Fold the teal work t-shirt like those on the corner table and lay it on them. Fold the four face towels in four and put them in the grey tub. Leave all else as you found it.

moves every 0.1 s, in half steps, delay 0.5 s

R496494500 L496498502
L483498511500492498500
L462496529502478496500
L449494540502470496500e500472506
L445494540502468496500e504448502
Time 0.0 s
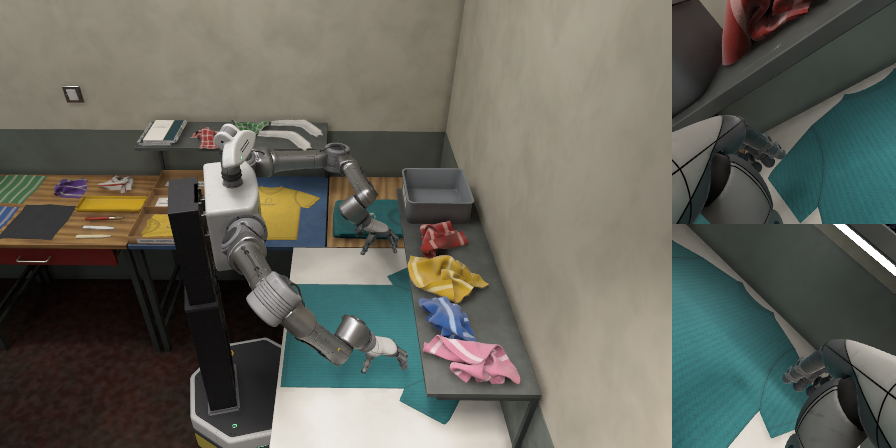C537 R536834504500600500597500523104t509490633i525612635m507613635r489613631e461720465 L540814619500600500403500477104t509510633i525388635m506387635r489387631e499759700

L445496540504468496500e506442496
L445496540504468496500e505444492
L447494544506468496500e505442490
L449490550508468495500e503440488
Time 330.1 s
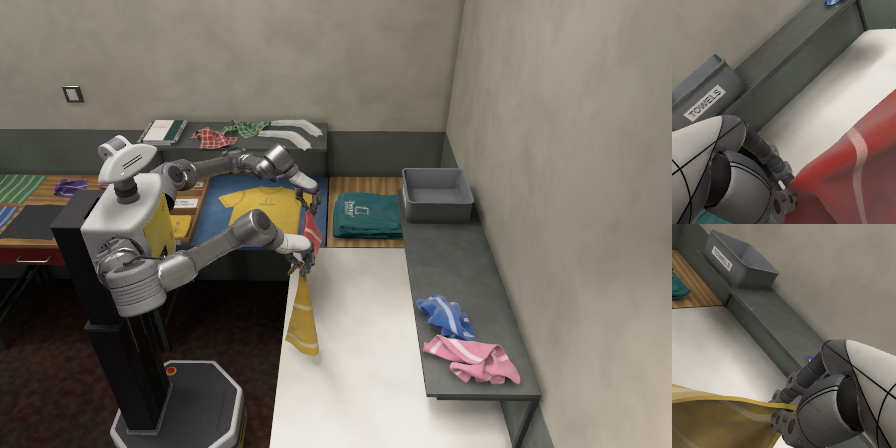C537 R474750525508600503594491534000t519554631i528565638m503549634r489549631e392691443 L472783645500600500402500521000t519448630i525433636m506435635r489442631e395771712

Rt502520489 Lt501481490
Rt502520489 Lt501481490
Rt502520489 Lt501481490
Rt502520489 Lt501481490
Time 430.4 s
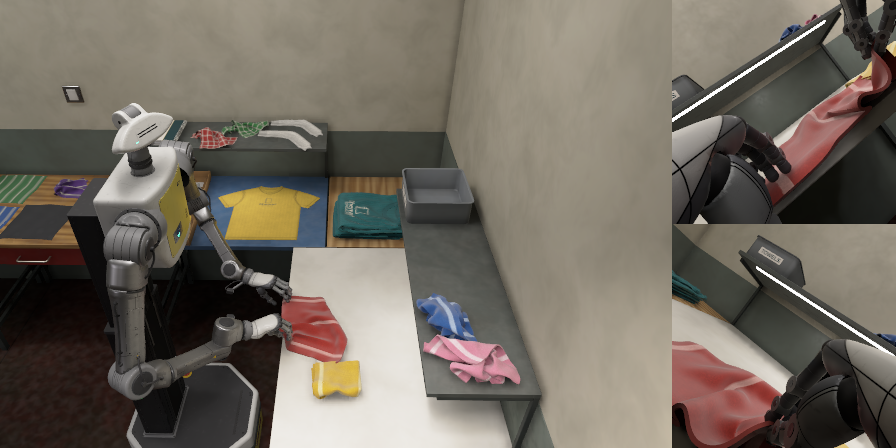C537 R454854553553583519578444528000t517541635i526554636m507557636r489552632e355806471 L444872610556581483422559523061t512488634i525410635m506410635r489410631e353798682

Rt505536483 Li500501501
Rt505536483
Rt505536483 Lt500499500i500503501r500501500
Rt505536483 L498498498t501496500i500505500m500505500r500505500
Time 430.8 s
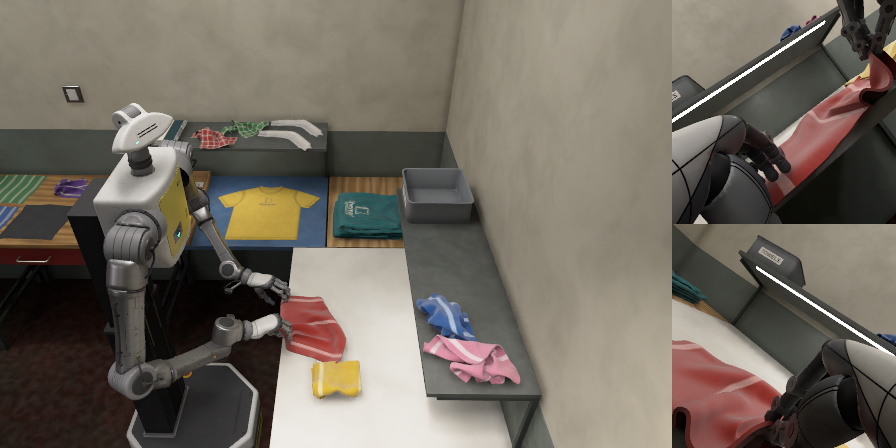C537 R454854553553583519578444528000t517541635i526554636m507557636r489552632e355806471 L442872610557581483422559523062t512488634i525410635m506410635r489410631e352798682

Rt505536483 L500496498
Rt505536483 L504494498t501496500i500505500r500505500
Rt505536483 Lt501496500i500505500m500505500r500505500e494502496
Rt505536483 L504496498t501496500i500505500m500505500r500505500
Rt505536483 L504496498t501496500i500506500m500504501r500505500
Rt505536483 L504496498t501496500i500506499m500505500r500505500
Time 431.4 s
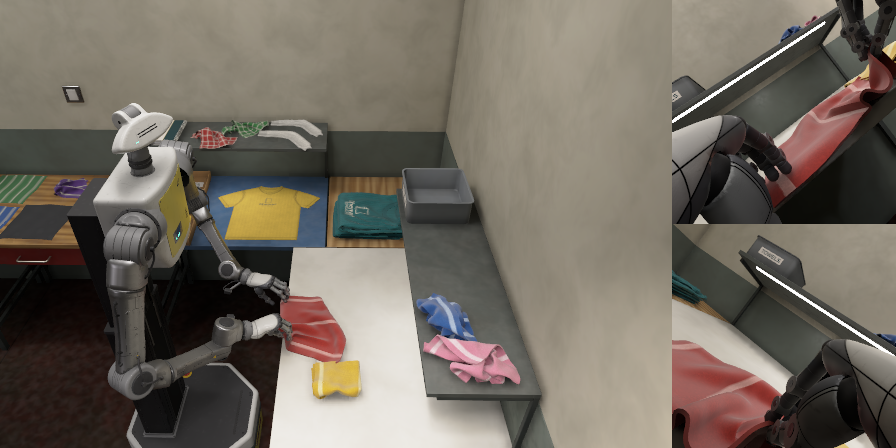C537 R454854553553583519578444528000t517541635i526554636m507557636r489552632e355806471 L441872610557581483422559523059t512486634i525412636m507410635r489411631e352798682

Rt505536483 L504496498t501496500i500506500m500505500r500505500
Rt505536483 L504496498t501496500i500506500m500505500r500505500
Rt505536483 L502496498t501496500i500505500m500505500r500505500
Rt505536483 L502496498t501496500i500507500m500505500r500505500
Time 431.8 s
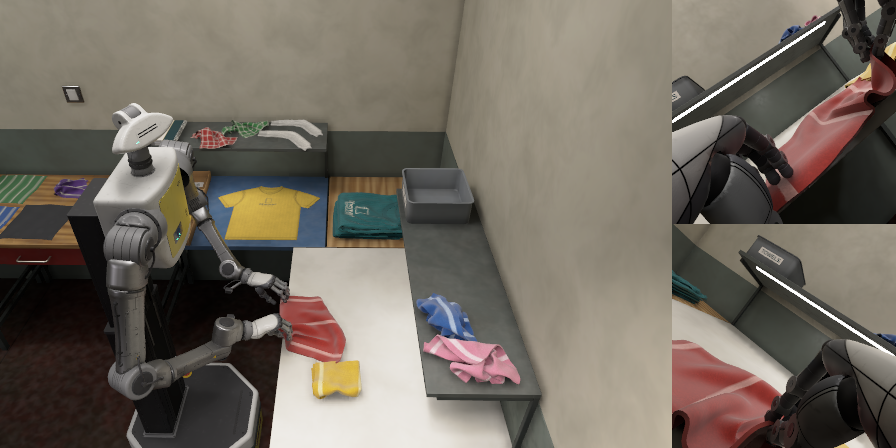C537 R454854553553583519578444528000t517541635i526554636m507557636r489552632e355806471 L442871610556581484422559523049t513481634i525417636m507415635r489418631e351798682

Rt505536483 L504496498t501496500i500507500m500505500r500506500
Rt505536483 L504496498t501496500i500507499m500505500r500506500
Rt505536483 L504496498t501496500i500508499m500505500r500506500
Rt505536483 L504496498t501496500m500505500r500506500
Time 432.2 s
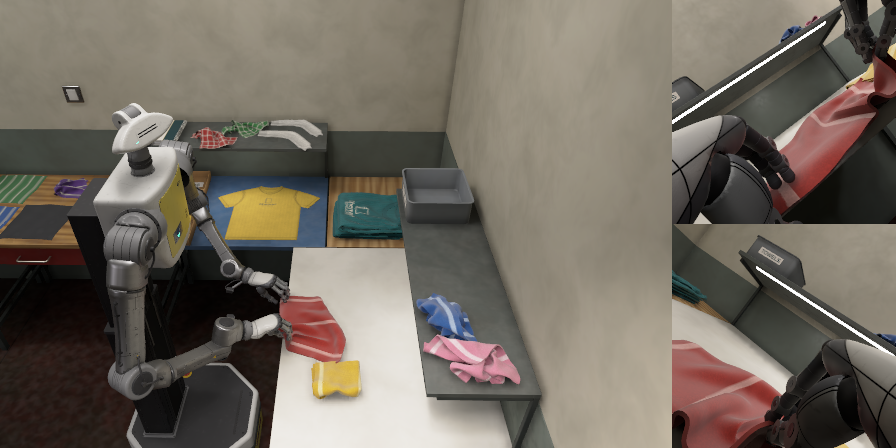C537 R454854553553583519578444528000t517541635i526554636m507557636r489552632e355806471 L444870609556581483422559523038t514476634i525424636m507421635r489424632e351798681

Rt505536483 L502496498t501496500i500506500m500505500r500506500
Rt505536483 L502496498t501496500i499506500m500505500r500506499
Rt505536483 L504496498t501496500i499506500m500505500r500507499
Rt505536483 L504496498t501495500i500507499m500506499r500506499
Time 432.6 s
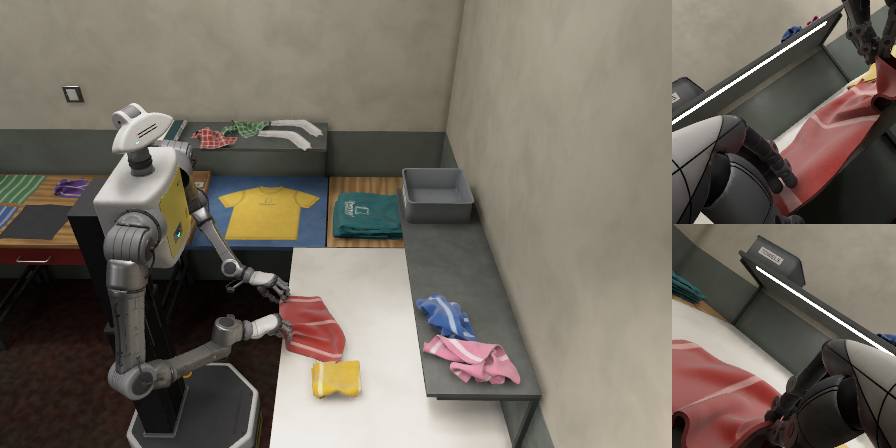C537 R454854553553583519578444528000t517541635i526554636m507557636r489552632e355806471 L445869609556581484422559523027t515471634i525431636m507426635r489431632e351798681

Rt505536483 L502496498t501495500i500507500m499506500r500506500
Rt505536483 L502496498t501493500i500506500m499506500r500506500
Rt505536483 L504496498t501493500i500506499m500506500r500506500
Rt505536483 L504496498t501493500m500506500r500505499
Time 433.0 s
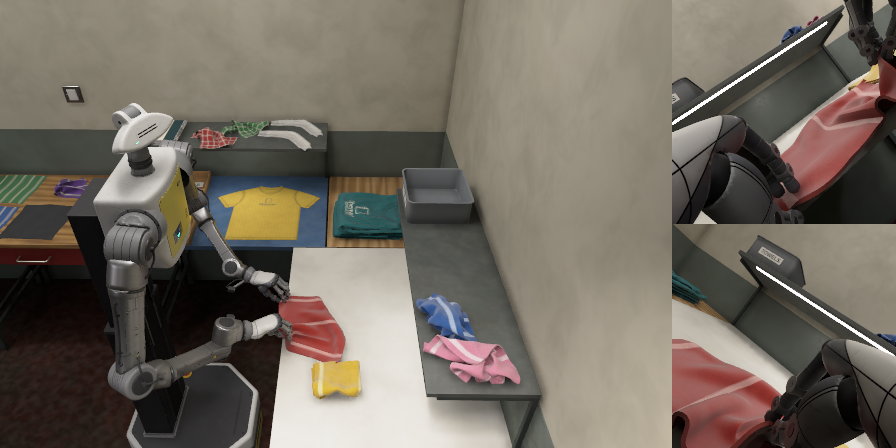C537 R454854553553583519578444528000t517541635i526554636m507557636r489552632e355806471 L446868609556581484422559523017t516467634i525437636m507431636r489438632e351798681

Rt505536483 L504496498t501495499m500507499
Rt505536483 Lt501496499i499503499m500507499
Rt505536483 Lt502489497i498505498m500504498
Rt505536483 Lt503476492i496512495m500506496
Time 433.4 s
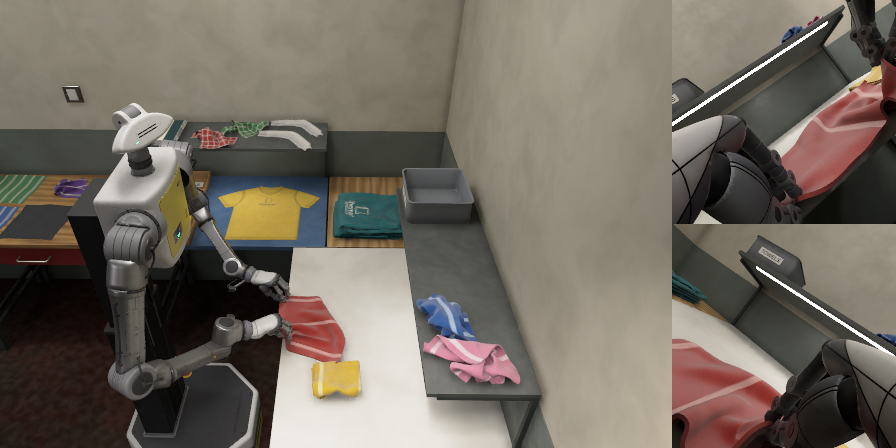C537 R454854553553583519578444528000t517541635i526554636m507557636r489552632e355806471 L447867609556581484422559523006t516463635i525444636m506437636r489444632e352799681

Rt505536483 Lt505465485i495517492m499509494
Rt505536483 Lt505462482i494520490m499511494
Rt505536483 Lt505463483
R498496498t505536483 L500498500t505464483
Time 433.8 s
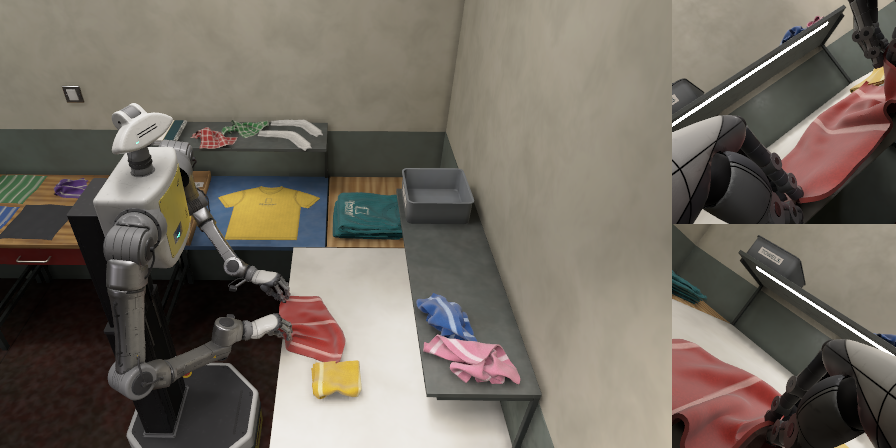C537 R454854553553583519578444528000t517541635i526554636m507557636r489552632e355806471 L447867608556581484422559523003t516463636i526447636m507441637r489448632e352799680

R505482492498502502500t505536483 L504476502t505464483
R515466485498504504500t505536483e509496489 L510452503500500502500t505464483
R523460482498504504500t505536483e519494485 L514440501500500504500t505464483
R525462484498504504500t505536483e527494484 L520438501500498504500t505464483
R527462484498504506500t505536483 L528442502502498504500t505465483
R529462484498504506500t505536483 L536446503502496506500t505465483
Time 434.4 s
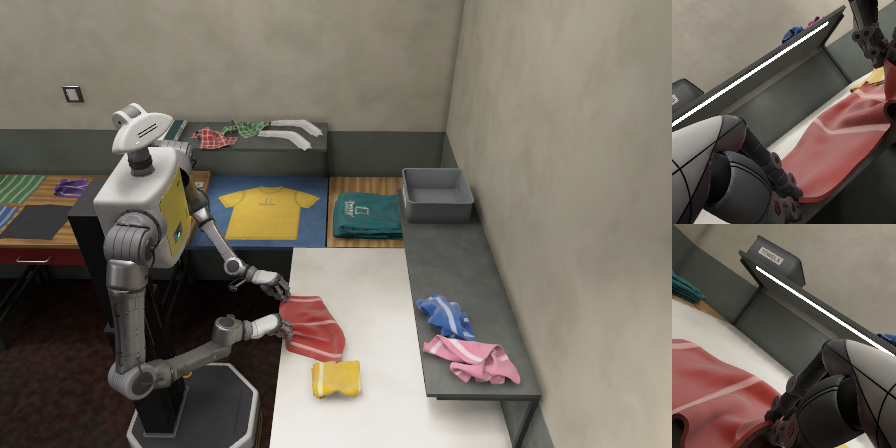C537 R454854553553583519578444528000t517541635i526554636m507557636r489552632e355806471 L448867608556581484422559523000t517459635i525447636m507440636r489448632e352799680

R529462486498504504500t505536483 L540448501502496506500t505464483
R529462486496504504500t505536483 L540448501502496506500t505465483e554494524
R529462486496504506500t505536483 L540448501502496506500t505465483e567488533
R529460488498504506500t505536483 L540450503503496508500t505465483
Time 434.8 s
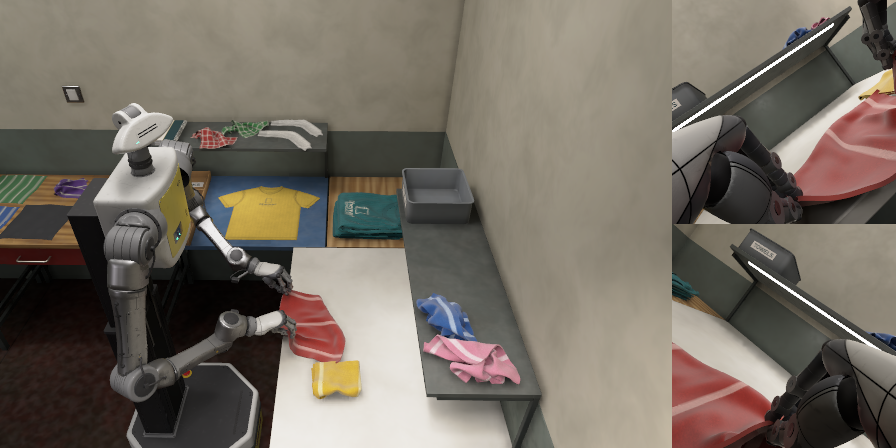C537 R459846549551585517580447526000t517541635i526554636m507557636r489552632e358805468 L451855609554583484420556523000t517459635i525446636m507440636r489449631e346798680

R531462488498504506500t505536483 L538450501503496508500t505465483
R533462488497504508500t505536483 L538450499505496508500t505465483
R533462488497504508500t505536483 L540450497505496510500t504465483
R533462490497504508500t505536483 L542450493503496510500t504465483
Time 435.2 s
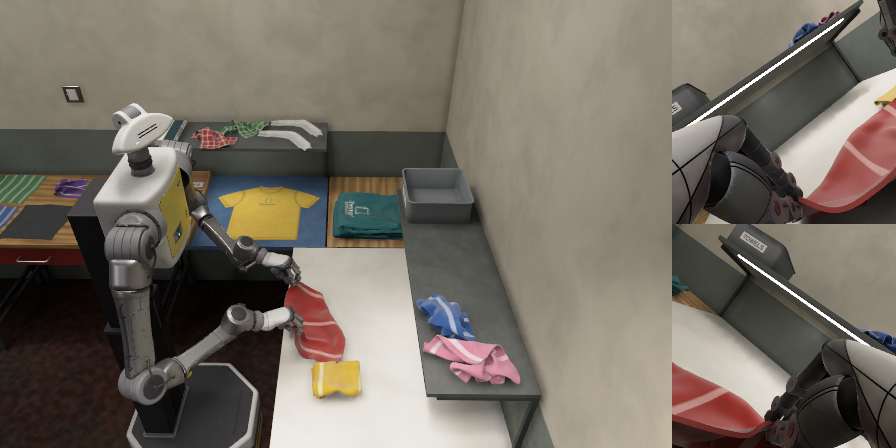C537 R465838546548587514583450525000t517541635i526554636m507557636r489552632e367802464 L459844609550586486417552522000t517459635i525447636m507440636r489449631e351799681

R531464490497504508500t505536483e557478490 L544450493503496510500t504465483e579484506
R531464490497504508500t505536483 L541450491503496510500t504465483e581480504
R533462490499504508500t505536483 L541450491503496510500t504465483
R533462488499502510500t505536483 L542450493503496510500t504465483
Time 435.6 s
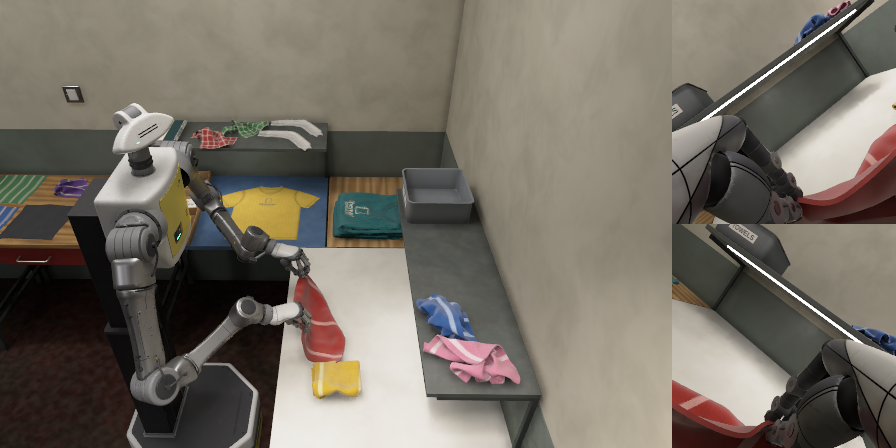C537 R472831543543590512587456523000t517541635i526554636m507557636r489552632e377800460 L468834610545589489414546520000t517459635i525447636m507440636r489449631e366796686

R533462490497502510500t505536483 L542448493503496510500t504465483
R533462490497502510500t505536483 L541448491503498512500t504465483
R533462490497504510500t505536483 L539448491503500512500t504465483
R533460492497504512500t505536483 L538446493503500512500t504465483
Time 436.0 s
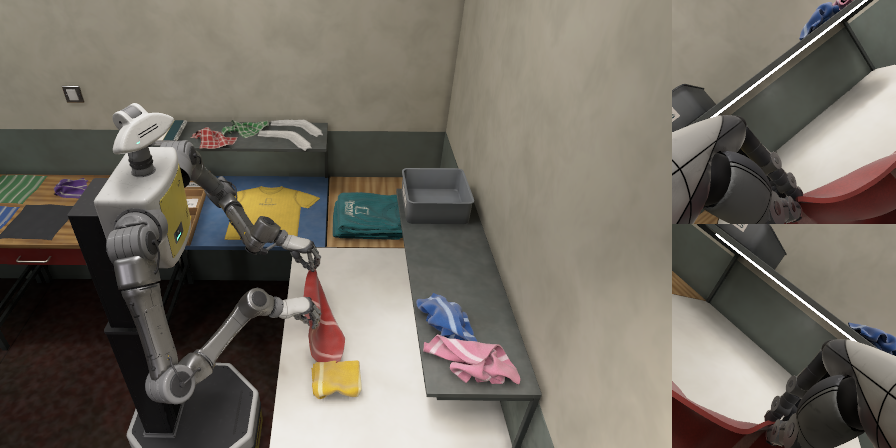C537 R480823540537592509590462522000t517541635i526554636m507556636r489552632e388795458 L478824608538592492410539519000t517459635i525447636m507440636r489449631e382792687

R532460494497502512500t505536483 L538444493501498514500t504465483e576462493
R530460494497500510500t505536483 L536446493501500514500t504465483e574458493
R518472495496500506500t505536483 L522464494503500508500t504465483e548472493
Rt505536483 Lt504465483
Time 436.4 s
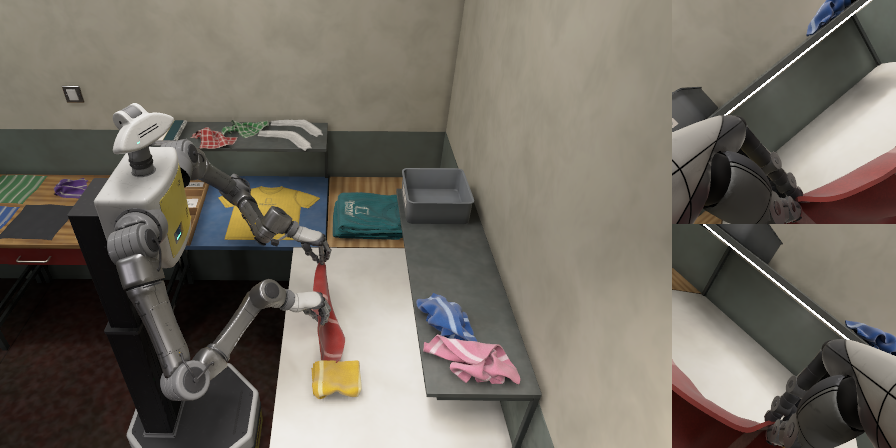C537 R487816538530595507593469521000t517541635i526554636m507556636r489552632e399790457 L487814606531595494407531517000t517459635i525447636m507440636r489449631e398788686

Rt505536483 Lt504465483
Rt505536483 Lt504465483
Rt505536483 Lt504465483
Rt505536483 L500500500t504465483
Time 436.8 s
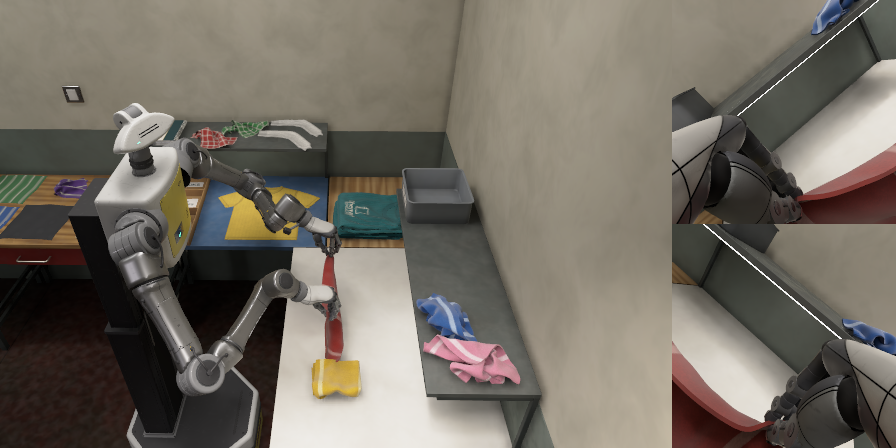C537 R494808536522597505595478520000t517542635i526554636m507556636r489552632e410783457 L495803605521598496404522518000t517459635i525447635m507440636r489449631e413781684

R502500500t505536483 L502500500t504465483
R500500500t505536483 Lt504465483
R498500502t505536483 Lt504465483
Rt505536483 Lt504465483
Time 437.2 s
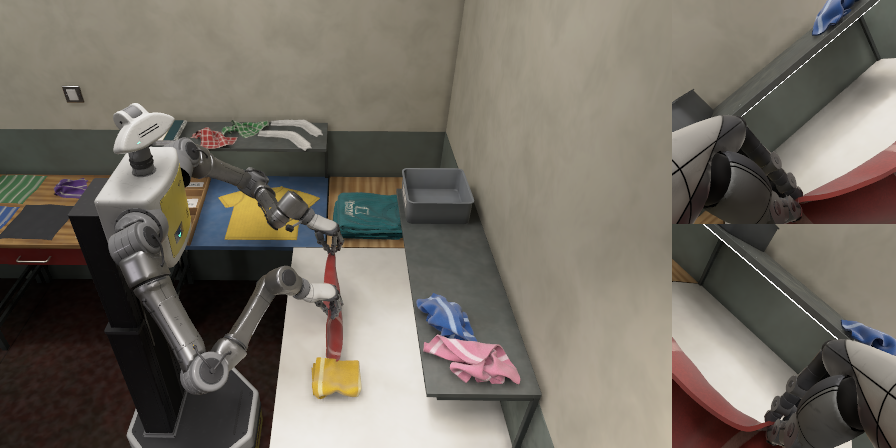C537 R495807536521598504596479520000t517542635i526554636m507556636r489552632e411782457 L496801605521598496404521518000t517459635i525447636m507440636r489449631e415779684

R498498500t505536483 Lt504465483
Rt505536483 L498500500t504465483
Rt505536483 Lt504465483
Rt505536483 Lt504465483
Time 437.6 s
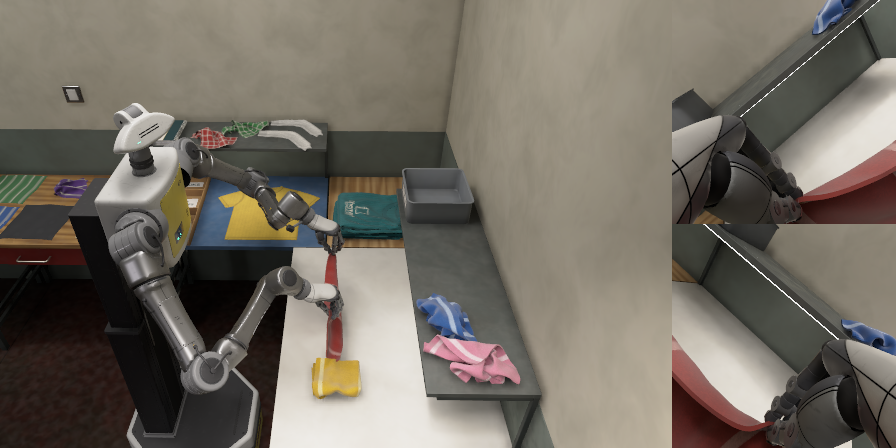C537 R495807536521598504596479520000t517542635i526554636m507556636r489552632e412782457 L496802605520598497404521518000t517459635i525447636m507440636r489449631e415779684

Rt505536483 Lt504465483
Rt505536483 Lt504465483
Rt505536483 Lt504465483
Rt505536483 Lt504465483
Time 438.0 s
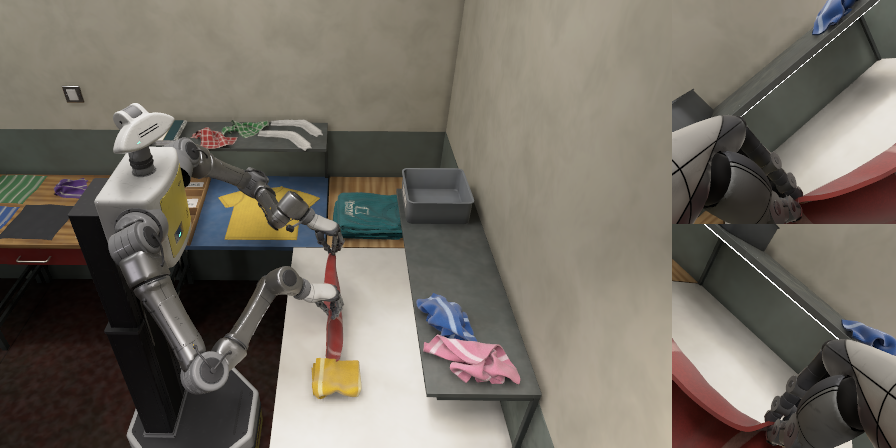C537 R495807536521598504596479520000t517542635i526554636m507556636r489552632e412782457 L496802605521598496404521518000t517459635i525447636m507440636r489449631e415779684

Rt505536483 Lt504465483
Rt505536483 Lt504465483
Rt505536483 Lt504465483
Rt505536483 Lt504465483
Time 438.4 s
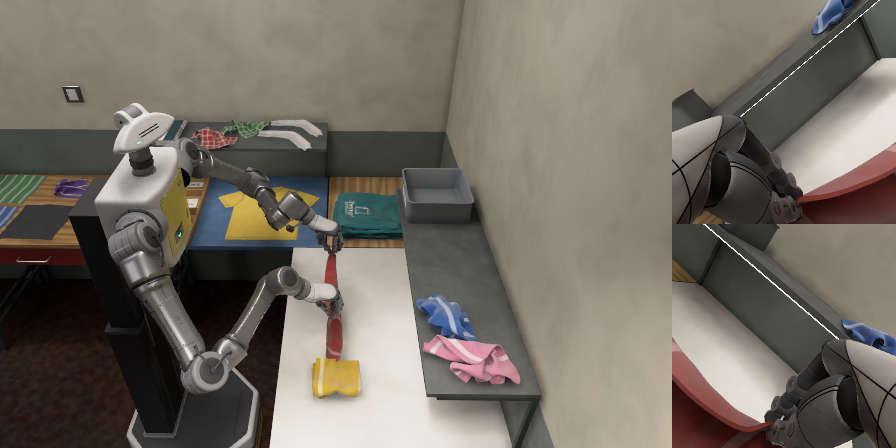C537 R495807536521598504596479520000t517542635i526554636m507556636r489552632e412782457 L496802605521598496404521518000t517459635i525447636m507440636r489449631e415779684

Rt505536483 Lt504465483
Rt505536483 Lt504465483
Rt505536483 Lt504465483
Rt505536483 Lt504465483
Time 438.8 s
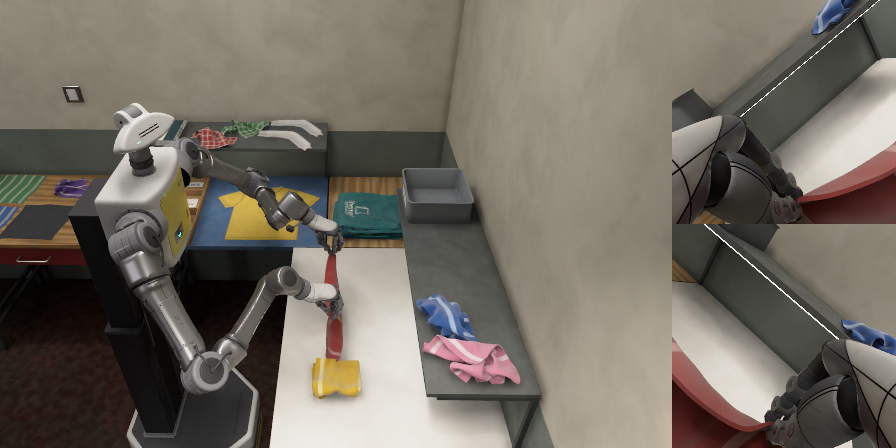C537 R495807536521598504596479520000t517542635i526554636m507556636r489552632e412782457 L496802605521598496404521518000t517459635i525447636m507440636r489449631e415779684

Rt505536483 Lt504465483
Rt505536483 Lt504465483
Rt505536483 Lt504465483
Rt505536483 Lt504465483
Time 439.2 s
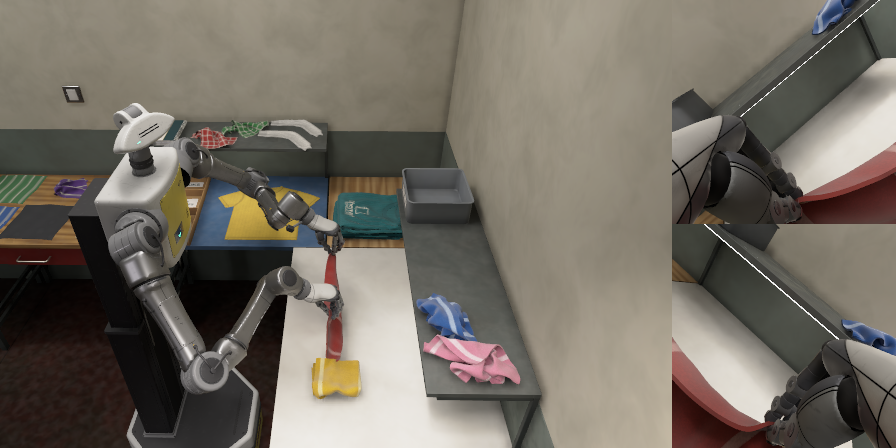C537 R495807536521598504596479520000t517542635i526554636m507556636r489552632e412782457 L496802605521598496404521518000t517459635i525447636m507440636r489449631e415779684

Rt505536483 Lt504465483
Rt505536483 Lt504465483
Rt505536483 Lt504465483
Rt505536483 L500498500t504465483
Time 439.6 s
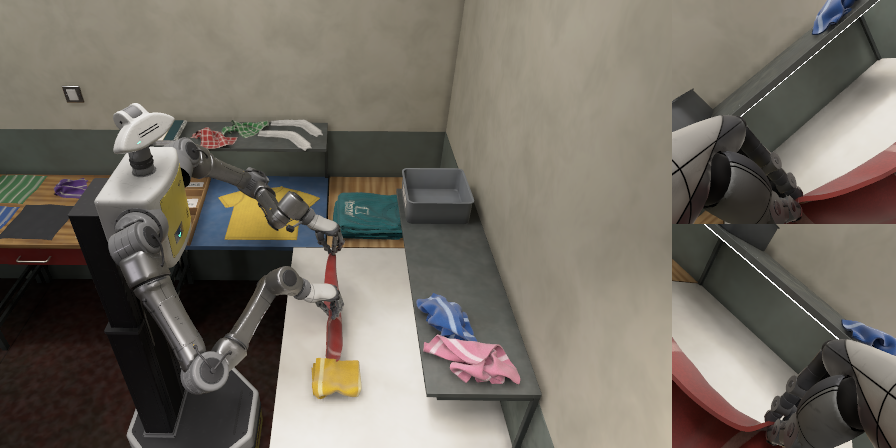C537 R495807536521598504596479520000t517542635i526554636m507556636r489552632e412782457 L496802605521598496404521518000t517459635i525447636m507440636r489449631e415779684

R498500500t505536483 L508500499500500498500t504465483
R496502498502500498500t505536483 L516502501500500496500t504465483
R496504498502500496500t505536483 L518502501500500496500t504465483
R498504498502502494500t505536483 L518504501498500496500t504465483
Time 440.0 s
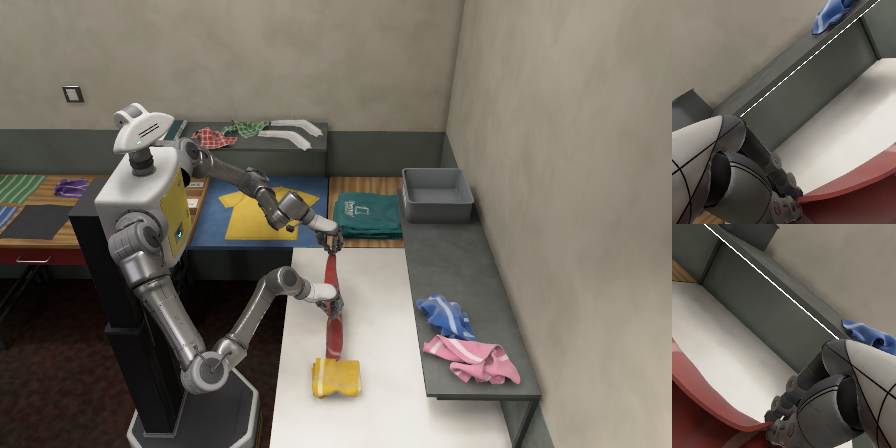C537 R495807536521598504596479520000t517542635i526554636m507556636r489552632e412782457 L496802605521598496404521518000t517459635i525447636m507440636r489449631e415779684

R496506498502502494500t505536483 L510510501498500494500t504465483
R492510499502500496500t505536483 L502518502500500494500t504465483
R492512501500500496500t505536483 L498520500500500494500t504465483
R492512501500500496500t505536483 L498520500t504465483
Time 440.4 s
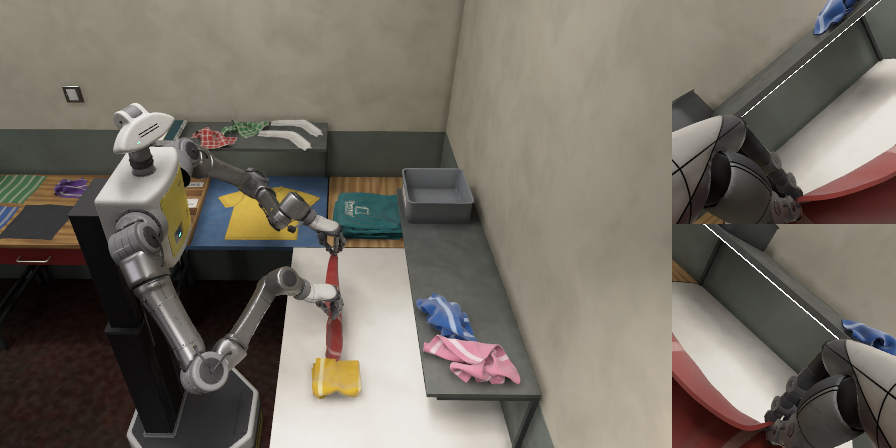C537 R495808536521598504596478520000t517542635i526554636m507556636r489552632e411783457 L498802605522598496404522518000t517459635i525447636m507440636r489449631e415780683

R488514501502500496500t505536483 L488524501500498496500t504465483
R484516499502502496500t505536483 L478528500t504465483
R480518499t505536483e484510499 L472526498500498496500t504465483
R478518500500502498500t505536483 L470526500t504465483
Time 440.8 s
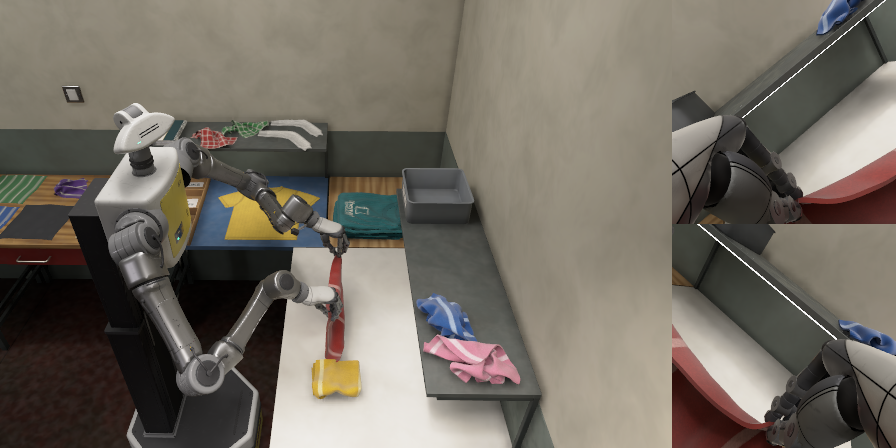C537 R495809536525597505595474519000t517542635i526554636m507556636r489552632e408785457 L501805605525597495405525517000t517459635i525447636m507440636r489449631e414781682

R476520500t505536483 L464528501500498500500t504465483e472514502
R470526500500502500500t505536483 L460530499t504465483e470514502
R466528500500504502500t505536483 L456532499500496502500t504465483e468518500
R466528500500504504500t505536483 L454532499500496504500t504465483
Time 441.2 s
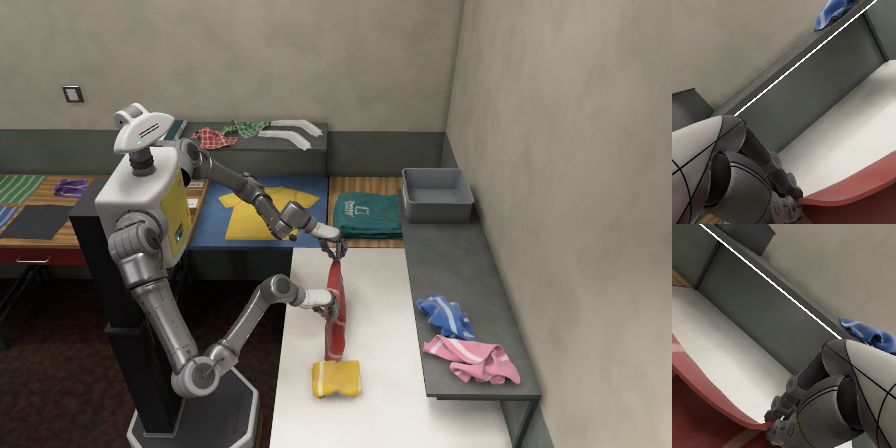C537 R493813536528596505594472518000t517542635i526554636m507556636r489552632e404787457 L500810605527596495405528517000t517459635i525447636m507440636r489449631e410785682

R462530501498504506500t505536483 L452532499500498506500t504465483
R458532499499504508500t505536483 L450532500501498508500t504465483
R456534499499504508500t505536483 L448534500501498508500t504465483
R456534499499504508500t505536483 L450534500501498510500t504465483
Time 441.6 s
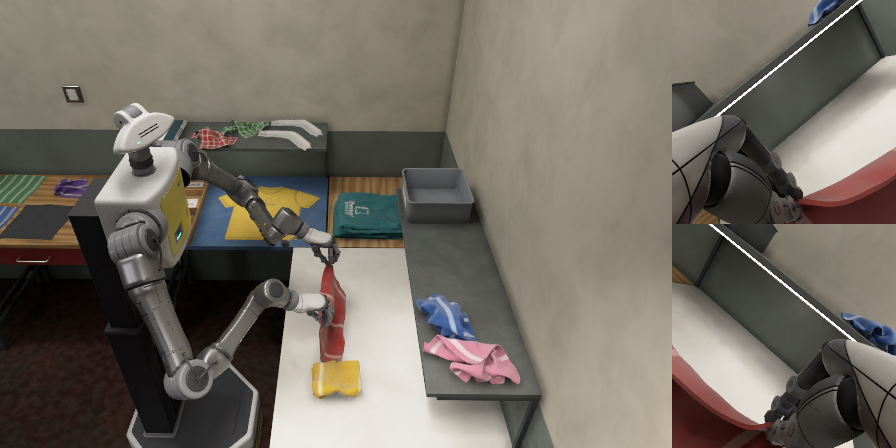C537 R488818536529596505594471517000t517542635i526554636m507556636r489552632e399790457 L492817605528596496405529515000t517459635i525447636m507440636r489449631e403789682

R462528501499504510500t505535483e486506503 L458528499503498510500t504465483
R470524500499504510500t505535483 L468524498503498510500t504465483
R476522500497504510500t505535483m499488494 L474524500501498510500t504465483
R476522500497502510500t505535483 L474522500501498510500t504465483e496500502
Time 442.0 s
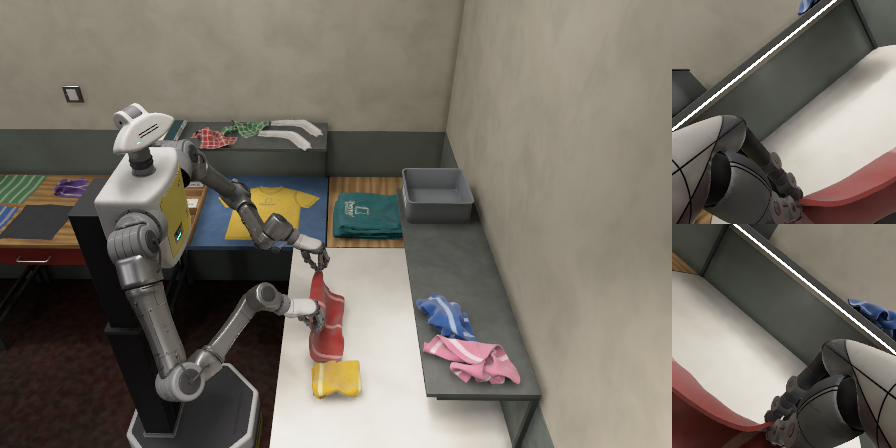C537 R480824536525597504596475514000t517542635i526554636m507556636r489552632e393794458 L482824605525597496404525513000t517459635i525447636m507440636r489449631e395792682

R474522500499502510500t505535483 L474520500501498510500t504465483
R476520500499502508500t504535483 L474520500501498508500t504465483
R484512501t504535483 L482512499500500506500t504465483
R494502500500502502500t504535483 Lt504465483
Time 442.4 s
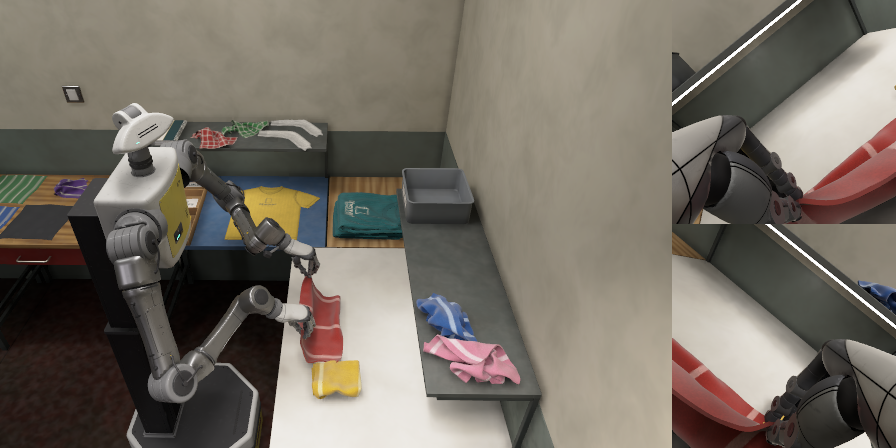C537 R472831536518598502598482512000t517542635i526554636m507556636r489552632e388796459 L473831605518598498402518512000t517459635i525447636m507440636r489449631e389795682

Rt504535483 Lt504465483
Rt504535483 Lt504465483
Rt504535483 Lt504465483
Rt504535483 Lt504465483
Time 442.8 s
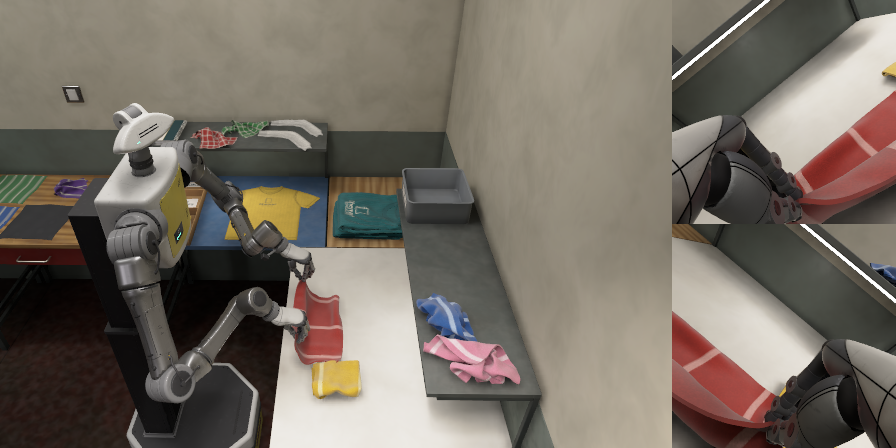C537 R467836536511599501599489510000t517542635i526553635m509556636r489552632e386797460 L467836605511599499401511511000t517459635i525447636m507440636r489449631e387795682

R496498500t504535483 L496496498t504465483
R496496500t504535483 Lt504465483
Rt504535483 L496498500t504465483
Rt504535483 Lt504465483
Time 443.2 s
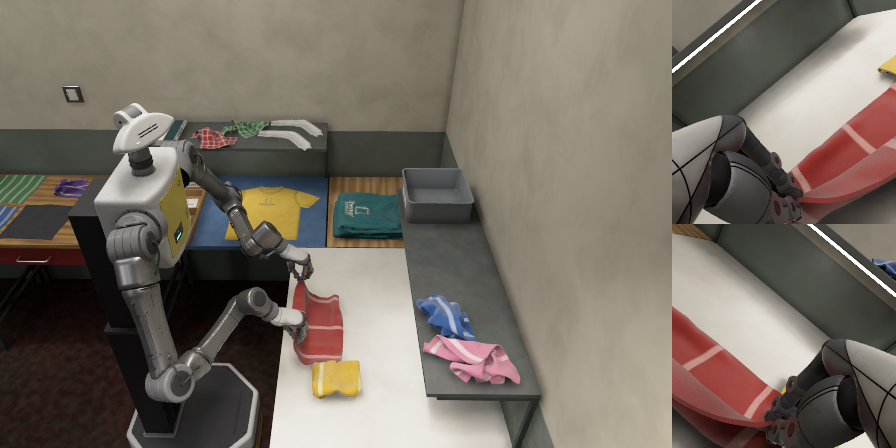C537 R466837536510599501599490509000t517542635i526553635m509556636r489552632e385797460 L467836605510600499401510511000t517459635i525447636m507440636r489449631e387795682

Rt504535483 Lt504465483
Rt504535483 Lt504465483
R494500498t504535483 L492498499t504465483
R488500499500500498500t504535483 L482500499500500498500t504465483
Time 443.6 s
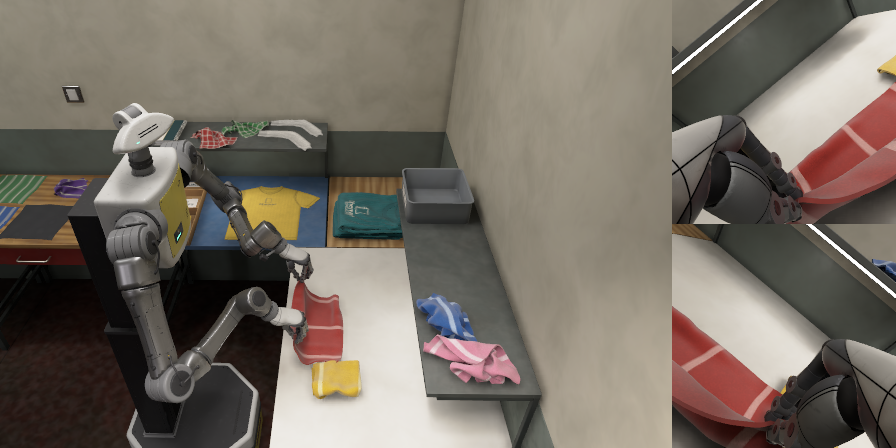C537 R466836536510599501599490509000t517542635i526553635m509556636r489552632e385797460 L466836605510599499401510511000t517459635i525447636m507440636r489449631e387795682

R484500499t504535483 L474502500t504465483
R484500501500500496500t504535483 L472500500500500498500t504465483
R484502501t504535483 L472500500500500496500t504465483
R486502499502500498500t504535483i494481491 L474502500t504465483
R486502499502500498500t504535483 L474502500500500498500t504465483
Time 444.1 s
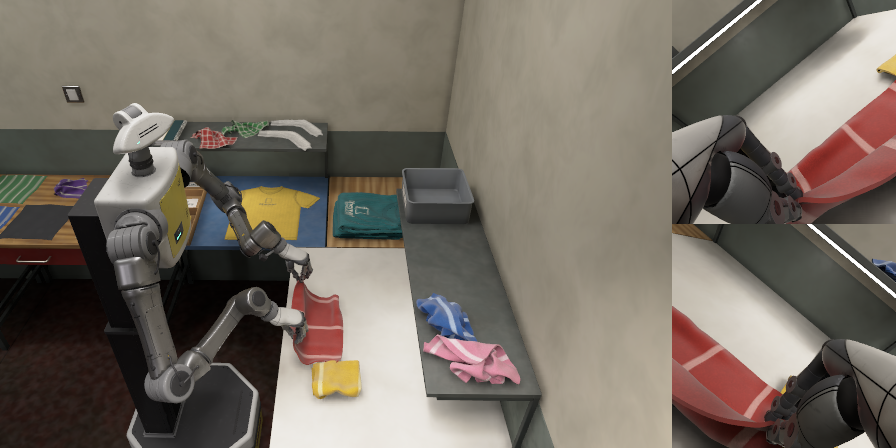C537 R465837536510599501599490509000t517542635i526553635m509556636r489552632e385797460 L465836605510599499401510511000t517459635i525447636m507440636r489449631e387795682

R484502499500500498500t504535483 L474502500500500498500t504465483
R486502501500500498500t504535483 L478502500t504465483
Rt504535483 L488500499t504465483
Rt504535483 Lt504465483
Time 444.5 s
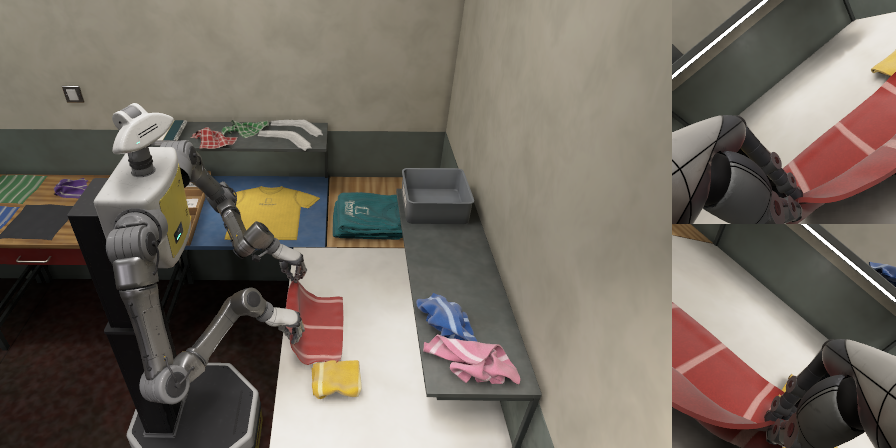C537 R462837536513599501599487509000t517542635i526553635m509556636r489552632e382798460 L460837605512599498401513511000t517459635i525447636m507440636r489449631e381796683

Rt504535483 Lt504465483
Rt504535483 Lt504465483
Rt504535483 Lt504465483
R500496500t504535483 L500498500t504465483e510496503
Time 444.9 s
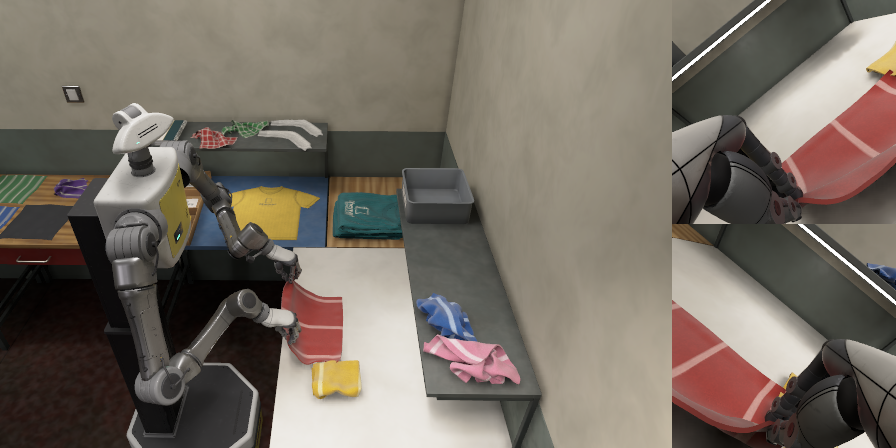C537 R460838536514599501599486509000t517542635i525553635m509556636r489552632e379799460 L455837605513599498402514511000t517459635i525447635m507440636r489449631e376797683

R512496503499502508500t504535483e528496504 L522496504500498506500t504465483
R525498506499504514500t504535483e551496512 L545496507501496514500t504465483
R534500506497504518500t504535483e555496516 L551500506501496520500t504465483
R534500504497502518500t504535483e553494518 L546502505501496520500t504465483
